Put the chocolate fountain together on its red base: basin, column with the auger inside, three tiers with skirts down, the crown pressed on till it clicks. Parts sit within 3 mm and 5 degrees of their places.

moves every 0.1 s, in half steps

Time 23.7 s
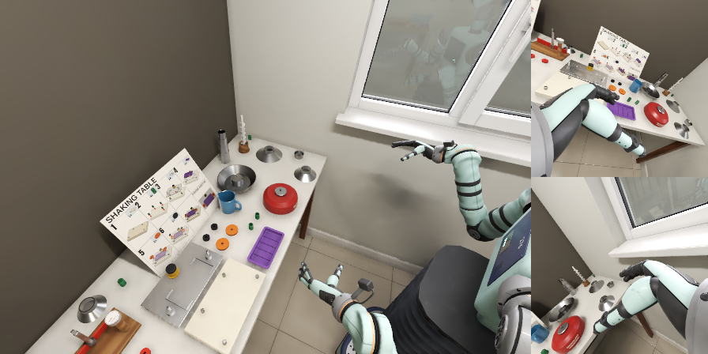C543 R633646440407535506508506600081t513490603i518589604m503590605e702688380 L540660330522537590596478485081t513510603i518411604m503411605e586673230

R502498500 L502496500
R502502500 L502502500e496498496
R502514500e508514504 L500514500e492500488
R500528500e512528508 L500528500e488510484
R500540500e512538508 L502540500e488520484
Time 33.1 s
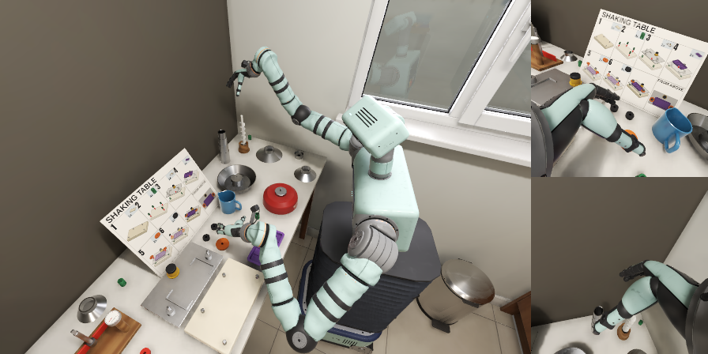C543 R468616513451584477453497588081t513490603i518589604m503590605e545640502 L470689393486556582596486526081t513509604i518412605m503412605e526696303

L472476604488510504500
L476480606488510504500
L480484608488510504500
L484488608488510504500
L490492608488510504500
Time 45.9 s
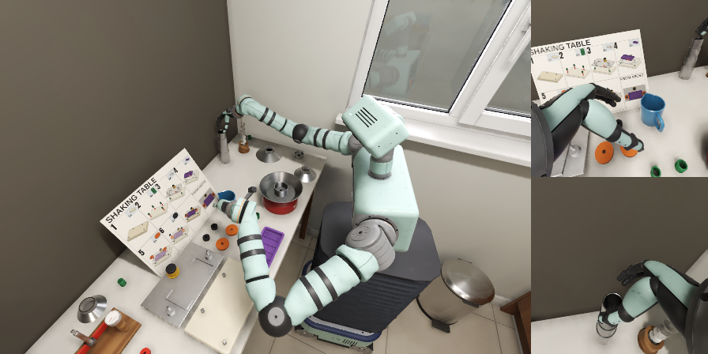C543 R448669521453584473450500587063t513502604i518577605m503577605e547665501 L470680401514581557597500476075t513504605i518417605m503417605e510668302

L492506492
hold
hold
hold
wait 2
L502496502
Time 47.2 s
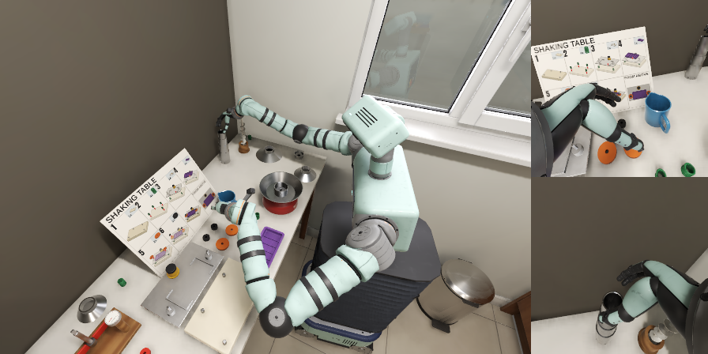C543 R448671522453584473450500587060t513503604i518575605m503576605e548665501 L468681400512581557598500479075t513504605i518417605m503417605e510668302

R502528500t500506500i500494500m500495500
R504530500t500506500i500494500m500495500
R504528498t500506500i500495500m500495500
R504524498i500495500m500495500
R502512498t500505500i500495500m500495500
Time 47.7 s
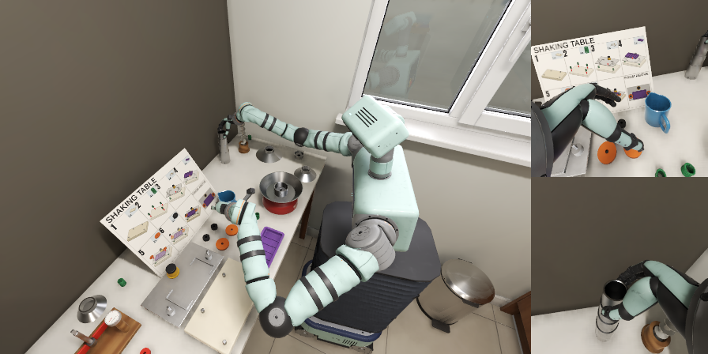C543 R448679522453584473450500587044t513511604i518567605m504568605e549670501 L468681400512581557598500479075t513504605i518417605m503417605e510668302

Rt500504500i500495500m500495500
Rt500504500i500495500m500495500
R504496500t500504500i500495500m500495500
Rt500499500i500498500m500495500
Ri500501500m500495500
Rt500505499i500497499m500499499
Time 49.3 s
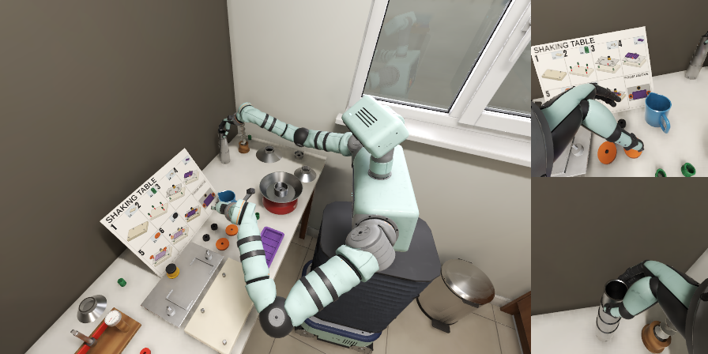C543 R448679522453584473450500587033t513516604i517561605m503561605e549670501 L468681400512581557598500479075t513504605i518417605m503417605e510668302

R502474500m501492498
R502460498t503525493i500484495m501491497
R504454498t503527492i499482495m501490497
R506458498i499483495
R506466498
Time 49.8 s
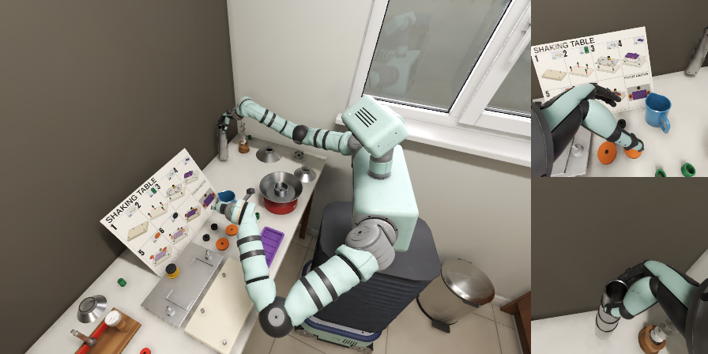C543 R448671522453584473450500587032t512516604i518560605m503561605e548666501 L468681400512581557598500479075t513504605i518417605m503417605e510668302

R504480498
hold
hold
hold
hold
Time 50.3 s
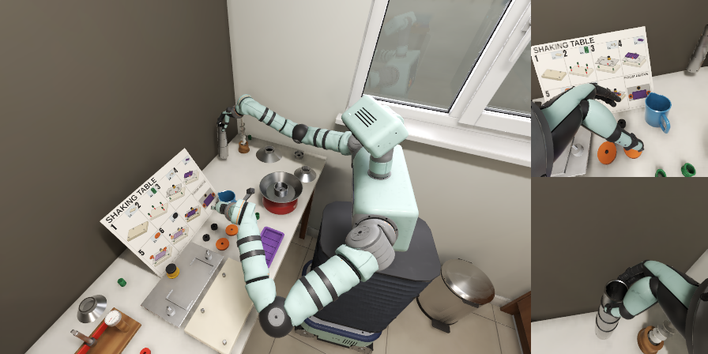C543 R448669522453584473450500587032t512516604i518560605m504561605e547665501 L468681400512581557598500479075t513504605i518417605m503417605e510668302

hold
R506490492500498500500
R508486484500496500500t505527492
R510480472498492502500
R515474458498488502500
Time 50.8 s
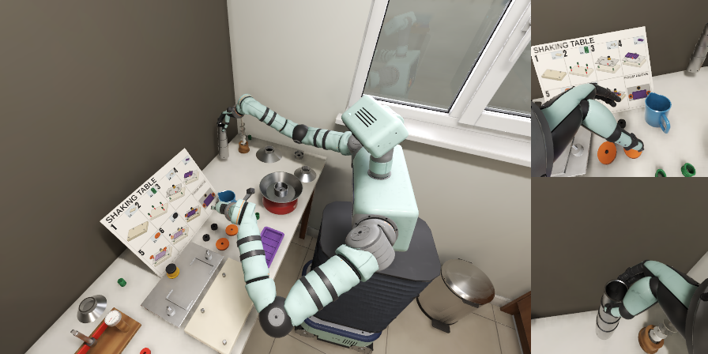C543 R448668519453584471447500585032t512516604i518560605m504561605e548666501 L468681400512581557598500479075t513504605i518417605m503417605e510668302

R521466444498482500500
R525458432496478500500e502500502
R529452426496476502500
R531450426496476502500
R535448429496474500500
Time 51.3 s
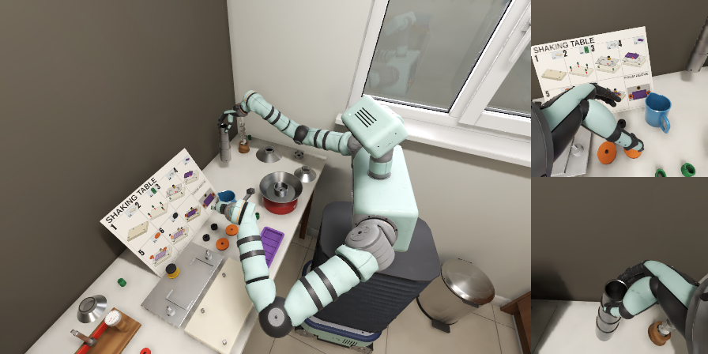C543 R455658500459582461432501573032t513516604i518560605m504561605e548667502 L468681400512581557598500479075t513504605i518417605m503417605e510668302

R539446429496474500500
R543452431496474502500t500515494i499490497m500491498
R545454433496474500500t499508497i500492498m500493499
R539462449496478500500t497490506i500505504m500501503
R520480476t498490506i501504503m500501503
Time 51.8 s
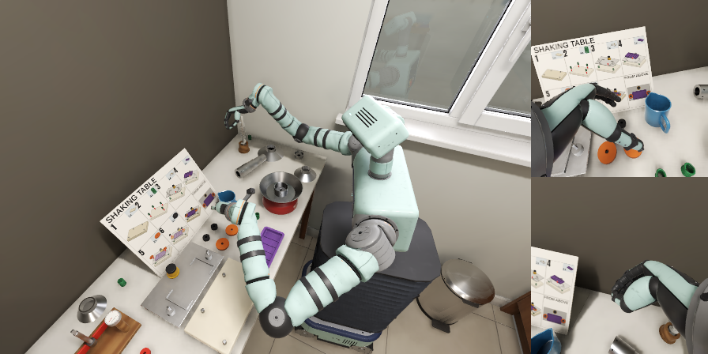C543 R465645482467581450417501556000t514538600i518546603m504548603e548665503 L468681400512581557598500479075t513504605i518417605m503417605e510668302

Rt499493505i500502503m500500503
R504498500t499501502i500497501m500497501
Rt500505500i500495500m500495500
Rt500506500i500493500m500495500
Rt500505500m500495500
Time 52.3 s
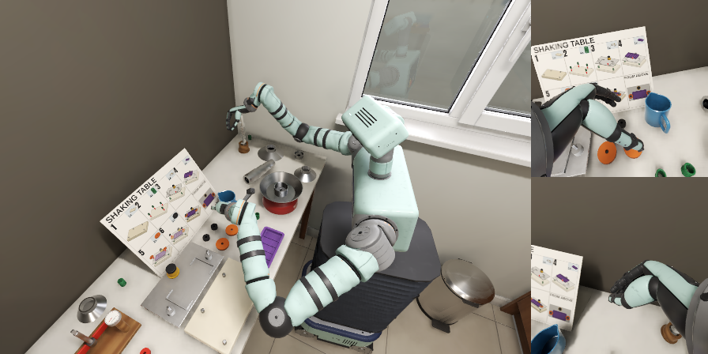C543 R466645481468580449417502555000t513534605i518545606m504546605e548665503 L468681400512581557598500479075t513504605i518417605m503417605e510668302

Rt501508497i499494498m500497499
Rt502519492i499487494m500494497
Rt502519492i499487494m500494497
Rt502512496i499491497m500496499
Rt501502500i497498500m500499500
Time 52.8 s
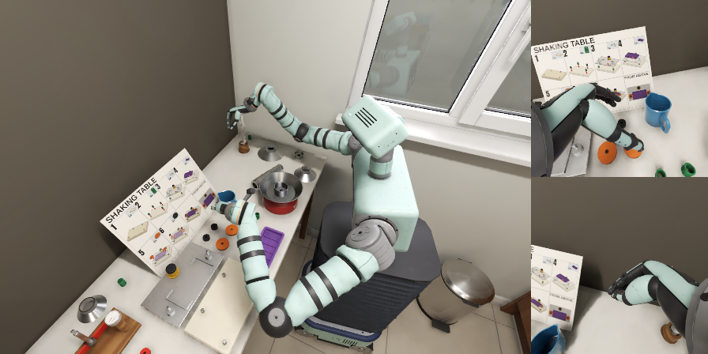C543 R466645482469580449417502555000t512542603i521539604m503543605e548665503 L468681400512581557598500479075t513504605i518417605m503417605e510668302

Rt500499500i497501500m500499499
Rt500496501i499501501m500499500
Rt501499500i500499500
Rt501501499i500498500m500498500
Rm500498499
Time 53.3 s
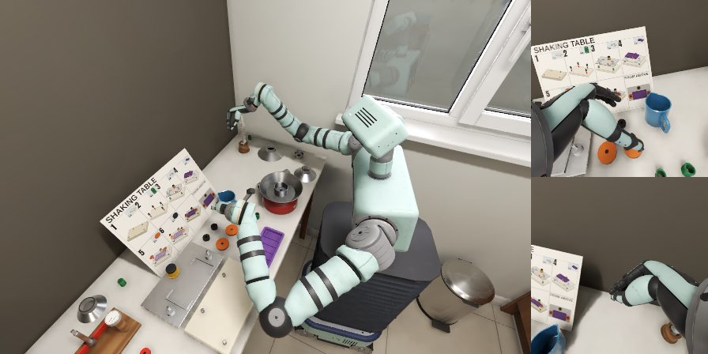C543 R466645481469580449417502555000t511538604i519542606m503543606e548665503 L468681400512581557598500479075t513504605i518417605m503417605e510668302

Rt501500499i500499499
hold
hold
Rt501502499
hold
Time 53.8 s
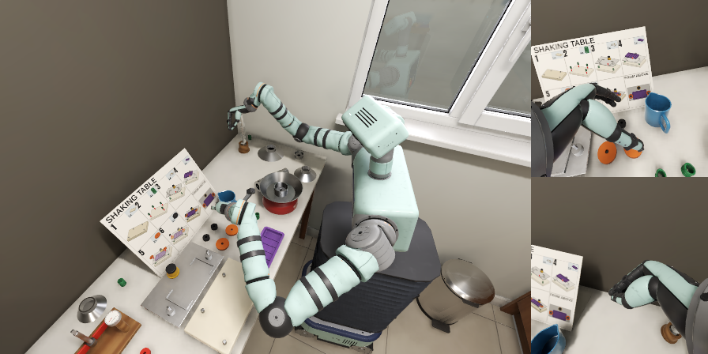C543 R466645481469580449417502555000t511537603i518540605m503542605e548665503 L468681400512581557598500479075t513504605i518417605m503417605e510668302

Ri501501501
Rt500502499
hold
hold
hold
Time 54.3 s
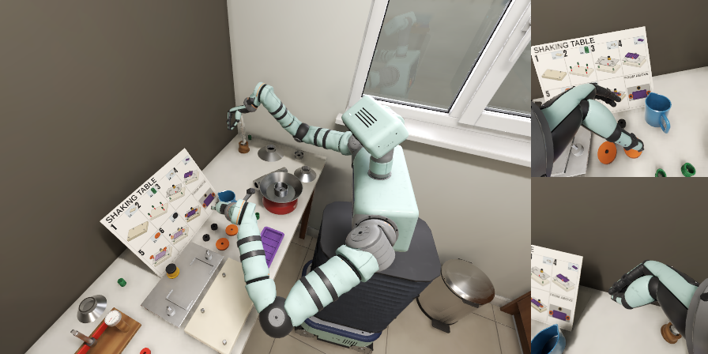C543 R466645481468580449417502555000t511538603i520541605m503542605e548665503 L468681400512581557598500479075t513504605i518417605m503417605e510668302

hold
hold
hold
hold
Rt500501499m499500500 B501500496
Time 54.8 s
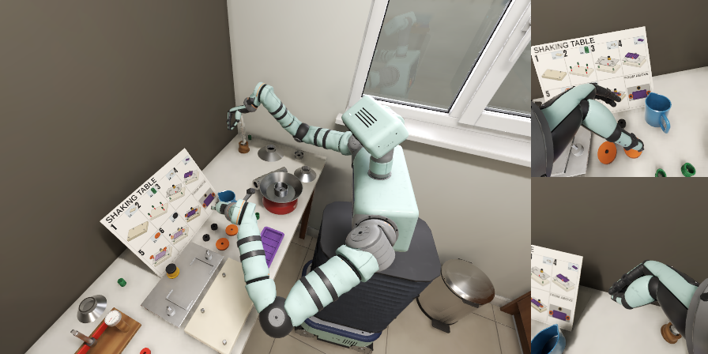C543 R466645481469580449417502555000t511538602i520541605m503542605e548665503 L468681400512581557598500479075t513504605i518417605m503417605e510668302

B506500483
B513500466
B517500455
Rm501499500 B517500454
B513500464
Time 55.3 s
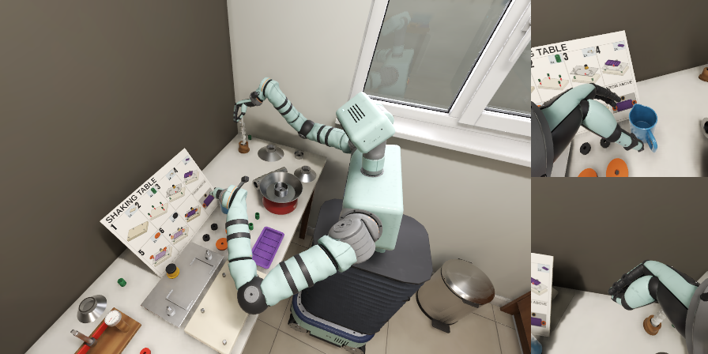C543 R471646501463580454424502565000t511538602i520541605m502542605e556665511 L464682420520581555594500466075t513504605i518417605m503417605e493668317

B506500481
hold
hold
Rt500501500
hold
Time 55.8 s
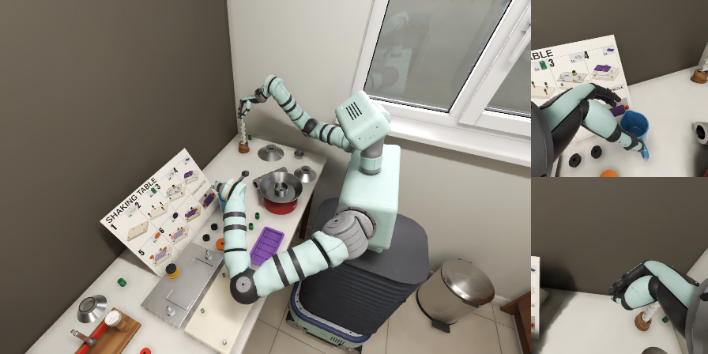C543 R475644505461580455426502568000t511538602i520541605m503542606e559665514 L465681424521581555593501463075t513504605i518417605m503417605e490668322

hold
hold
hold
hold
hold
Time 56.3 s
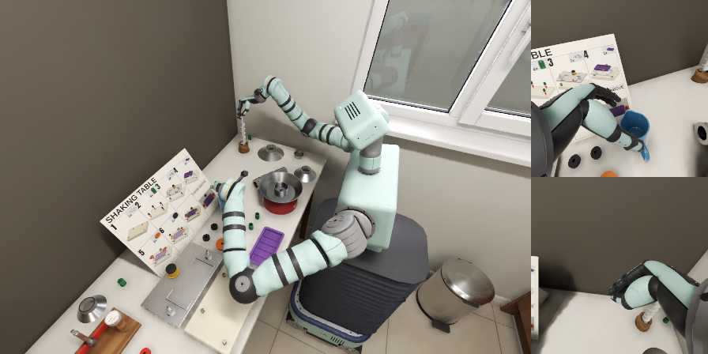C543 R475645506461580455426502568000t511538602i520541605m503542606e559665514 L464681425521581555593500463075t513504605i518417605m503417605e490668322

R502500510502504498500 L510496510498502502500t500499500i500502500m500502500
R500502522504510494500t500497501i500503501m500503500 L522496524494504504500t500496500i500505500m500505500
R499504538506516492500t500485502i500513502m500513501 L537492539492508506500i500505500
R499504550508520490500t500476501i500523501m499518501 L549490553490510508500t500496500
R501506560508526486500t500478501i499521500m500518500 L561488565486514512500i500502500
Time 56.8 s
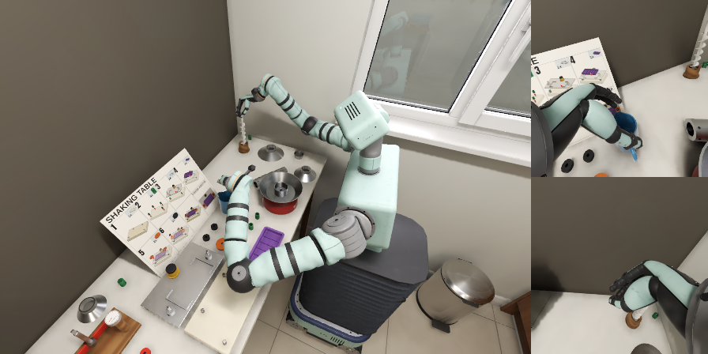C543 R474646514461584463434503575013t511527604i520551607m503552606e559662514 L471681433520585549591502458066t513500605i518422605m503422605e487667330

R499508566510528484500t501486500i499514499m500513499 L569486575482516512500t500489501i500507501m500504500
R497508568512528484500i499506499m501507499 L573486579482516512500t500499500i500501500m500501500
R497508566512530486500t501498500 L573486579484516514500t500492500i500505500m500503500
R499510566512530486500 L573490577484516514500t500504499i500496499m500499500
R499512564512528484500 L573494577484516512500
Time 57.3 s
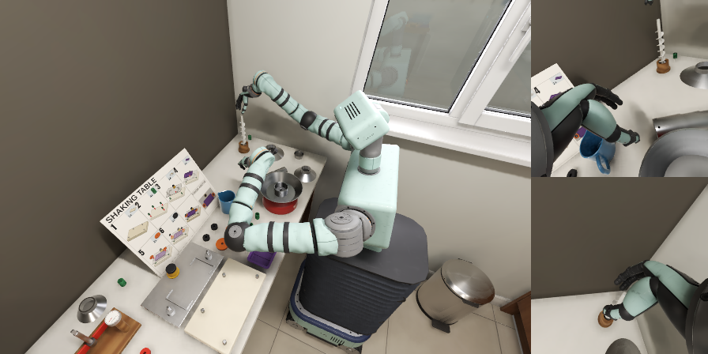C543 R473650533467593481458504591040t512513604i519565606m503565605e557654514 L490679454515594531583505445056t513494605i518426606m503424605e484659358

R497512558510526486500t501501501i499499500 L573500577484514512500i500496500m500498500
R497512548510524488500 L573508575484516512500
R499510534508518492500 L571518573484516512500
R500506520506510494500 L569526573484516514500
R502500508504504498500 L567538571484516514500
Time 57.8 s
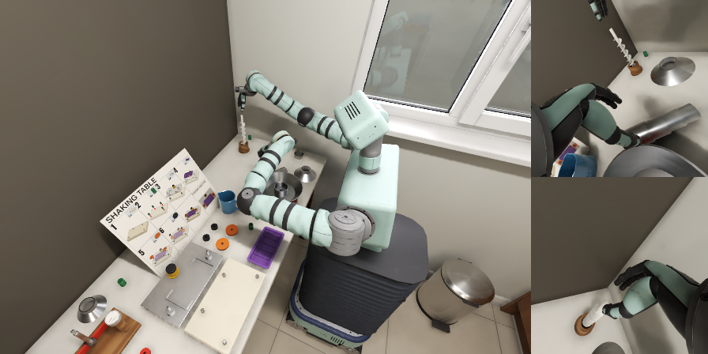C543 R472654547475597492475501597038t512514605i518564606m503565605e553648511 L510683475507599512573504432064t513498604i518422605m503422605e493653386

L563546565486516512500
L557554559486516512500
L551560553486514512500
L539560541490512510500
L528554526494508506500e537506533
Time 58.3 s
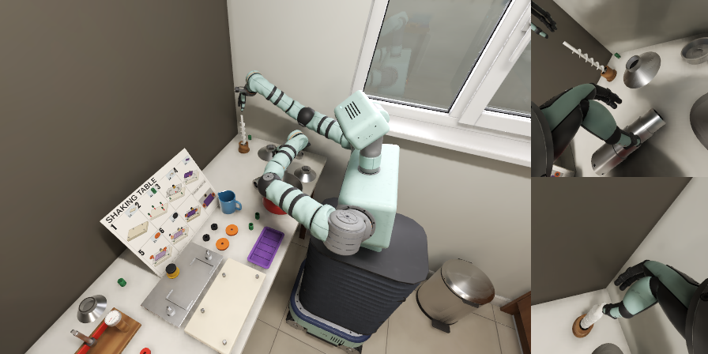C543 R473654547475597493476500597038t512514605i518564606m503565605e553648511 L524699491496600497563500422064t513498604i518422606m503422605e509657405

L516544512498504502500e520490518
L506532502500502500500e508490508
L502514498e504496504
L500502498e502500502
hold
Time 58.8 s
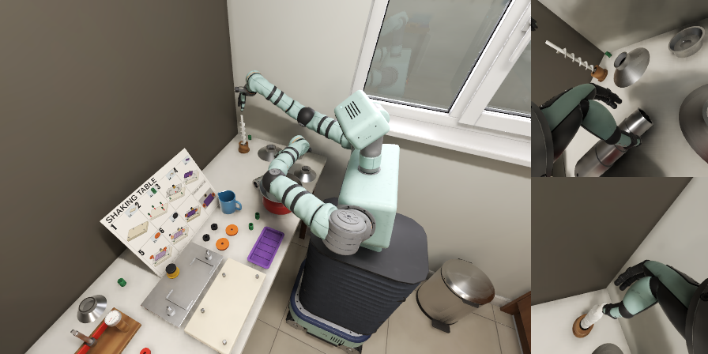C543 R472654547475597493476500597038t512514605i518564606m503565605e553648511 L526707493495600495561500421064t513498604i518422606m503422605e512654408

hold
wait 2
R502496494 L500496496
R500496494 L500496494
hold
hold
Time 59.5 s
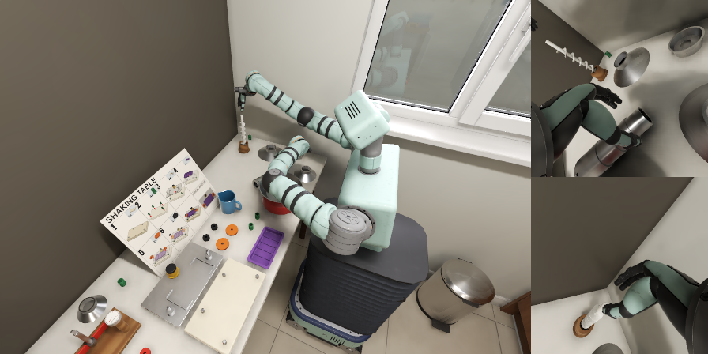C543 R472654547475597493476500597038t512514605i518564606m503565605e553648511 L526707492495600496561500421064t513498604i518422606m503422605e512654408

hold
L500510498t500495500i500504500m500505500e504498504
L502524498500500502500e506492506
L502528498t500495500i500504500m500505500e508492508
L502530498t500495500i500504500m500505500e510496508
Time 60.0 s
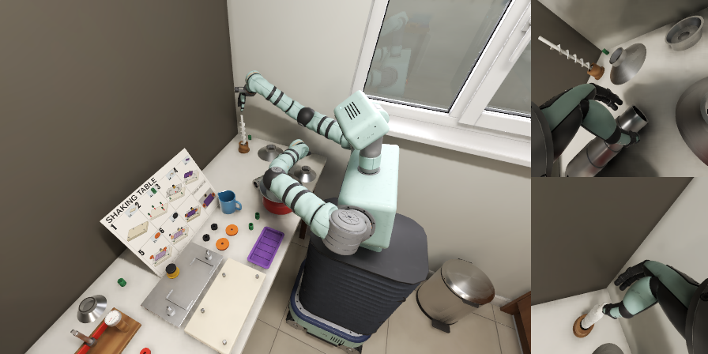C543 R472654547475597493476500597038t512514605i518564606m503565605e553648511 L526713493494600495561500421055t513494604i518426605m503427605e512653409

L502528498t500495500i500504500m500505500e510504506
L502524498i500504500m500505500
L502514498t500496500i500504500m500505500
Lt500496500i500505500m500505500
Lt500496500i500505500m500505500
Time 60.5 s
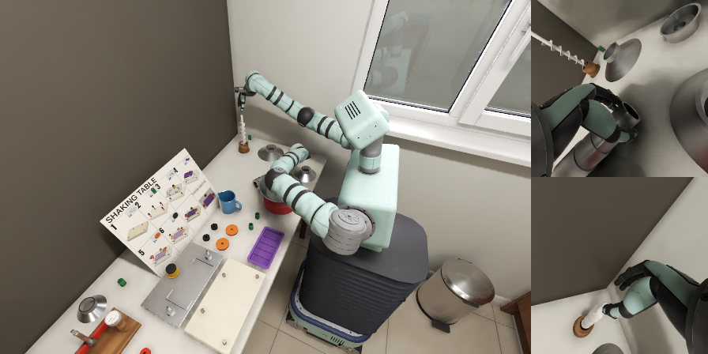C543 R472654547475597493476500597038t512514605i518564606m503565605e553648511 L526718493494600495561500421041t513488604i518433606m503435605e514654409

Lt500496500i500505500m500505500
Lt500496500i500505500m500500499
Lt500501500i500505500m500499500
L500496496i500506500
Lt500496499i500503499m500502500
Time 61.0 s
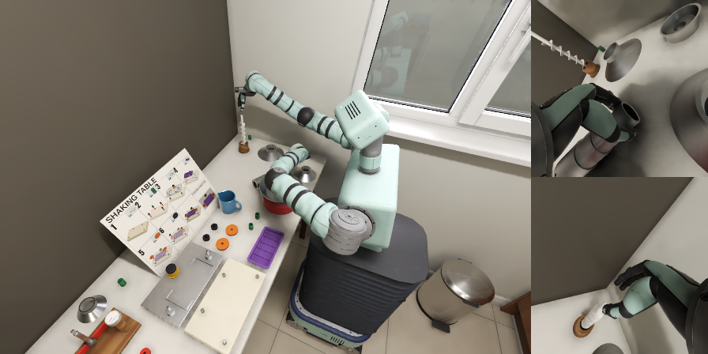C543 R472654547475597493476500597038t512514605i518564606m503565605e553648511 L526718493494600495561500421038t513488605i518439606m503435605e514654409

Lt501487498i500506499m500505499
Lt501479496i500509498m500507499
Lt501480496i499511498m500506499
Lt501480496i499513497m500507498
hold
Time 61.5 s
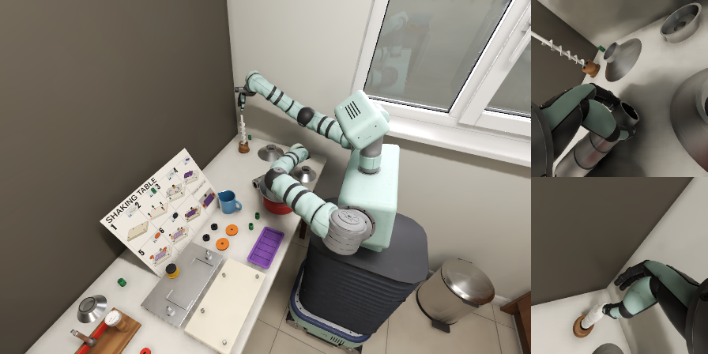C543 R472654547475597493476500597038t512514605i518564606m503565605e553648511 L526718493494600495561500421033t513484604i517439605m503437605e514654409

hold
hold
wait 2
L502494496
L498482496502500498500
L496468494504500496500
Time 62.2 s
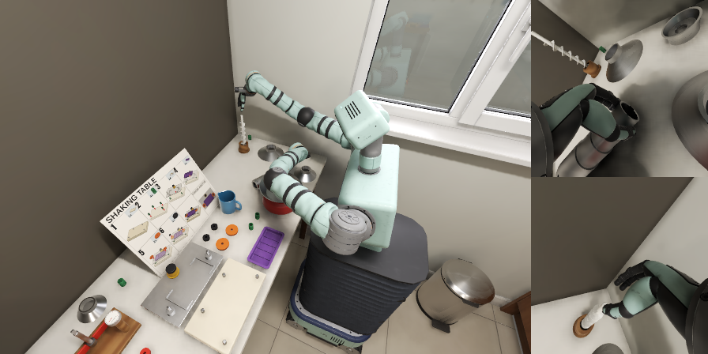C543 R472654547475597493476500597038t512514605i518564606m503565605e553648511 L526716493495600496561500421033t513484604i517439605m503438605e513654409

L492454490506500492500
L488442486508500490500
L484440484510500490500
L482442482510500488500
L478444480508500488500
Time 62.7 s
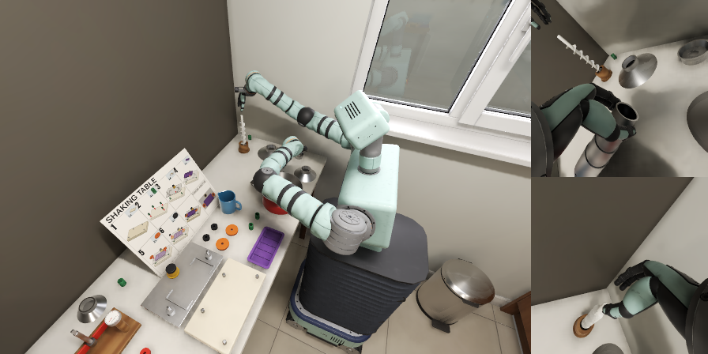C543 R472654547475597493476500597038t512514605i518564606m503565605e553648511 L522701489505600505561501421033t513484604i517440605m503438605e504647402

L474446478508500488500
L472450474508500488500
L470454472508500488500
L466456469508500488500
L463458467510500488500
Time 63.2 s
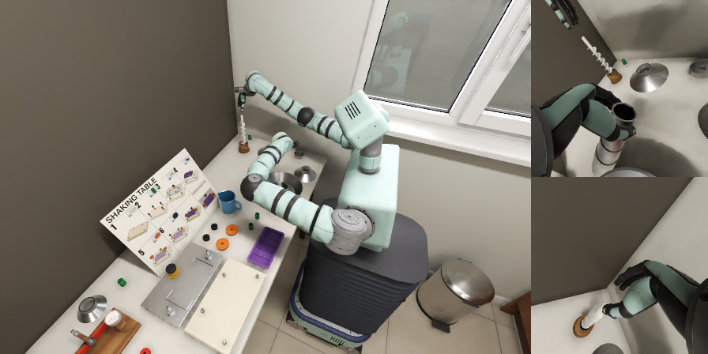C543 R472654547475597493476500597038t512514605i518564606m503565605e553648511 L513689483517598513561500421032t513484604i517440605m503437605e494644390

L461464467510498488500
L461468465508498488500
L461472463508500490500
L459476463508500490500
L457480463508500488500
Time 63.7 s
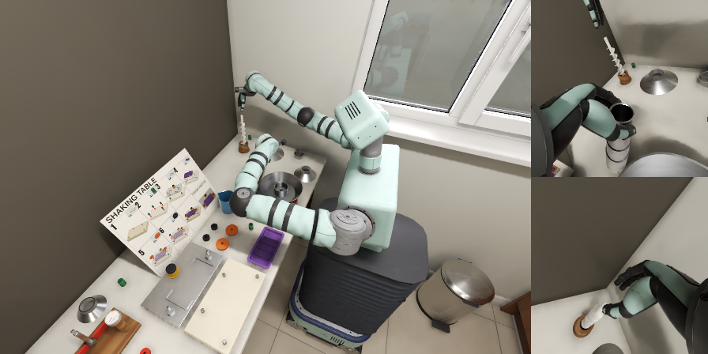C543 R472654547475597493476500597038t512514605i518564606m503565605e553648511 L502681474527594522562500421032t514483604i517441605m503437605e487644375

L459484463508500488500
L463490467506500492500t499482495m501508498
L468494471506500492500
L472496476506500492500
L472498476506500492500i500509498m500510498
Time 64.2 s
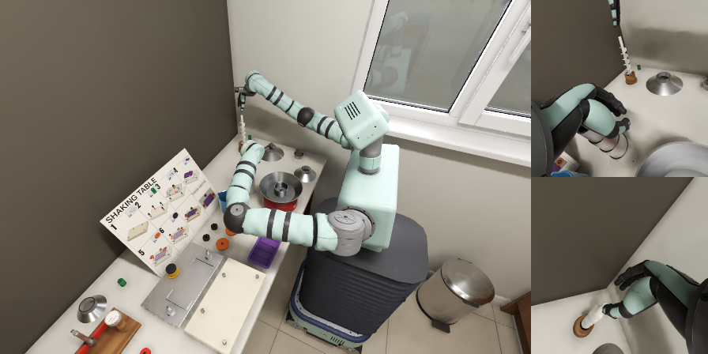C543 R472654547475597493476500597038t512514605i518564606m503565605e553648511 L493679467535589528562500421008t513468600i517451603m504444603e483648363

L470500474506500494500t501492499i500506499
L474500476504500494500t500510505i501494503m500498502
L486498484502500496500t500508505i501497503m500501502
Lt499510503i501498502m500497502
Li500503501
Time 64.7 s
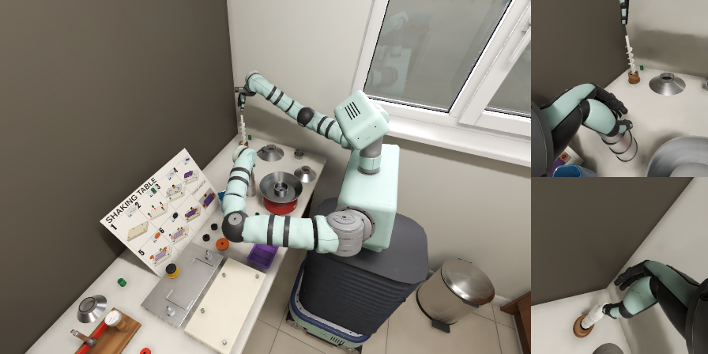C543 R472654547475597493476500597038t512514605i518564606m503565605e553648511 L488680463538587530562500421014t513474604i518450605m503446605e483650357

Lt500501500i500503500m500500501
Lt500505500i500492500m500497500
Lt500512500i500485500m500492500
Lt500519500i500480500m500486500
L502496498t500524498i500481500m500483500
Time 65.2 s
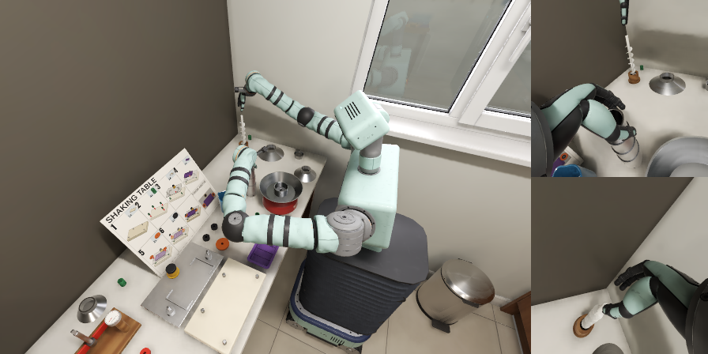C543 R472654547475597493476500597038t512514605i518564606m503565605e553648511 L488680463538587530562500421041t513489605i518435606m503435606e483650357

Lt500521498
Lt500508499
Lt500498501
Lt500494501
Lt500495501
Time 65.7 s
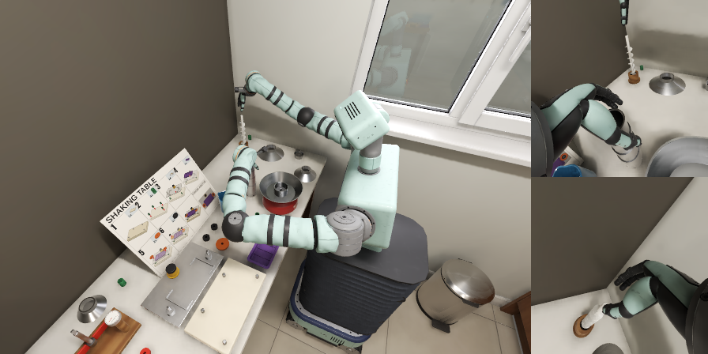C543 R472654547475597493476500597038t512514605i518564606m503565605e553648511 L488679463538587530562500421060t513498604i518426606m503426606e483650357

hold
hold
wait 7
L500496494
L496496488502500498500
L494496486
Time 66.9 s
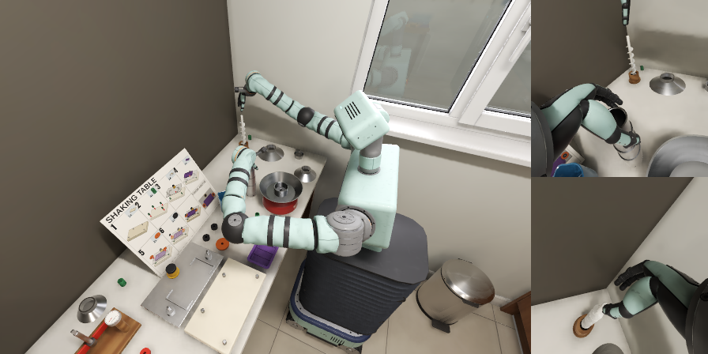C543 R472654547475597493476500597038t512514605i518564606m503565605e553648511 L487679462539587531562500421058t513496605i518426606m503426606e483651356

L494496486502500498500
L494496486502502498500
L494496486
L496496490
L500496494
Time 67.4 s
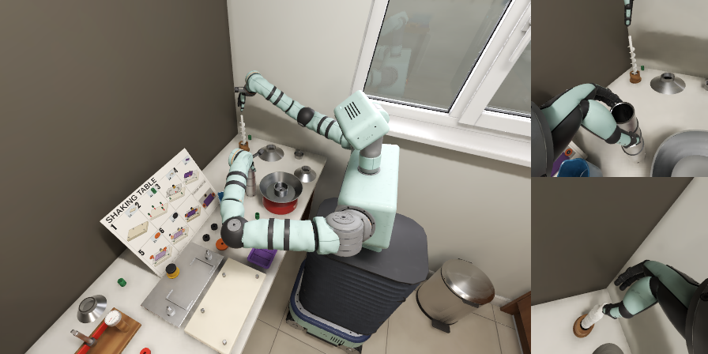C543 R472654547475597493476500597038t512514605i518564606m503565605e553648511 L485679459540586531561500421058t513496605i518426606m503426606e482651353

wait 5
L504498500
hold
hold
Lt500501500m500501500
Lt500496500i500504500m500505500
